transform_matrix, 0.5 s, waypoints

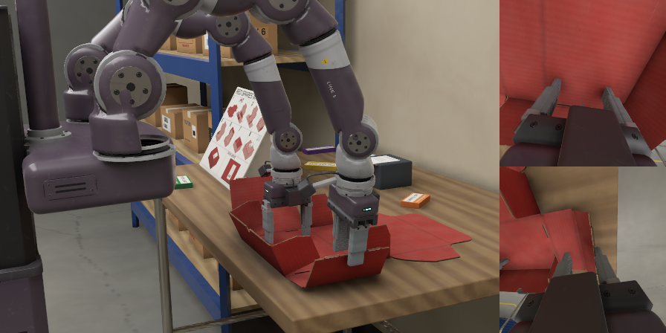R 429 -217 74, 1 17 -99, -1 -99 -17, 44. L 443 76 15, 0 0 -100, -100 1 0, 81. Base. Camera -134 -1180 494, 35 91 -23, 93 -37 -3
right matrix: 1.000 -0.007 0.009 0.429 -0.008 -0.986 0.167 -0.217 0.008 -0.167 -0.986 0.074; gripper: 0.044
left matrix: -0.013 -1.000 0.000 0.443 -1.000 0.013 0.003 0.076 -0.003 0.000 -1.000 0.015; gripper: 0.081
base: 0.000 0.000 0.000

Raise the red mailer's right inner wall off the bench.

right matrix: 1.000 -0.011 0.010 0.431 -0.012 -0.986 0.169 -0.216 0.008 -0.169 -0.986 0.073; gripper: 0.000
left matrix: -0.013 -1.000 -0.001 0.442 -1.000 0.013 0.001 0.076 -0.001 0.001 -1.000 0.000
